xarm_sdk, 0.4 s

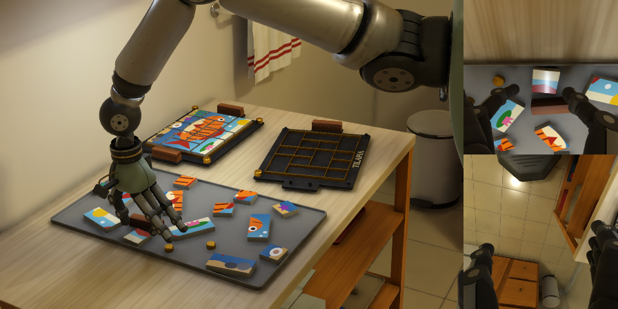R 404 72 1057, 0 0 -100, 0 100 0, 126, tips 0 -75 145, 23 74 147, 0 74 147, -23 74 147. L 33 718 897, 0 -3 -100, 38 92 -3, 58, tips 0 39 145, 23 -103 129, 0 -37 146, -23 -98 133. Base. Camera -1057 202 1632, 86 25 -45, 25 -97 -6
right.set_servo_cartesian([404.4, 71.8, 1056.8, -179.9, -0.1, -180.0])
right.set_gripper_position(850)
right.move_thumb(0.0, -75.3, 145.1)
right.move_index(23.0, 73.6, 146.7)
right.move_middle(0.0, 73.6, 146.7)
right.move_ring(-23.0, 73.6, 146.7)
left.set_servo_cartesian([33.4, 717.8, 896.8, -178.4, 0.7, 157.4])
left.set_gripper_position(392)
left.move_thumb(0.0, 39.0, 144.9)
left.move_index(23.0, -102.9, 129.0)
left.move_middle(0.0, -36.9, 146.2)
left.move_ring(-23.0, -97.7, 133.4)
base.move(0.0, 0.0, 0.0)

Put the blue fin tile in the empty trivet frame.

right.set_servo_cartesian([404.5, 72.1, 1056.7, -179.9, -0.1, -180.0])
left.set_servo_cartesian([33.1, 723.3, 878.1, -178.5, 0.3, 156.6])
left.set_gripper_position(337)
left.move_thumb(0.0, 34.2, 144.8)
left.move_index(23.0, -101.9, 129.0)
left.move_middle(0.0, -31.1, 145.9)
left.move_ring(-23.0, -102.7, 129.4)
base.move(0.1, -0.1, 0.0)
